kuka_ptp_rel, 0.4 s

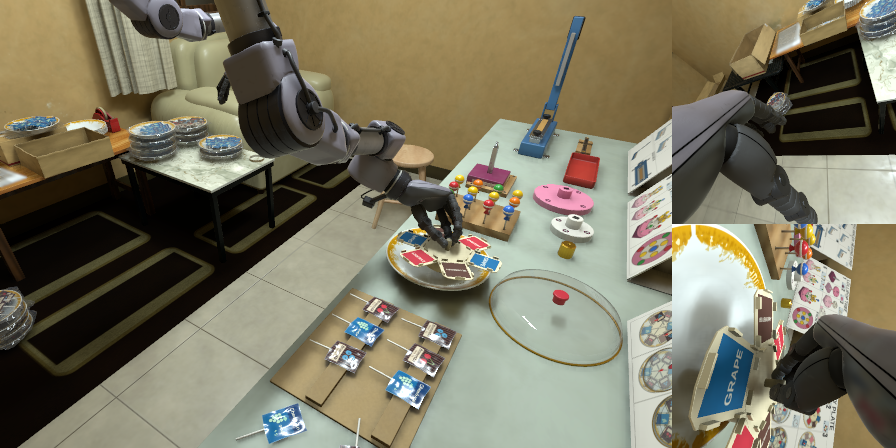R joints -10 25 83 139 68 -149, 307 -553 105, -39 -71 -58, 87 -49 1, 5, tips 15 35 125, 21 55 127, 5 56 125, -11 48 122, -28 49 110. L joints 39 -3 52 147 105 -62, 567 236 210, 8 -2 -100, 49 -87 6, 96, tips 15 12 123, 26 -105 124, 5 -106 125, -16 -106 122, -40 -102 103. Torso joints 670. Base. Camera -404 -703 572, 73 43 -54, 52 -85 3

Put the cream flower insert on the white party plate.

R: PTP_REL {A1 7.10, A2 -5.65, A3 -8.98, A4 -6.14, A5 -1.41, A6 1.25}
R: GRIP(0.0)
L: PTP_REL {A1 -0.06, A2 -0.02, A3 0.06, A4 -0.01, A5 0.02, A6 0.00}
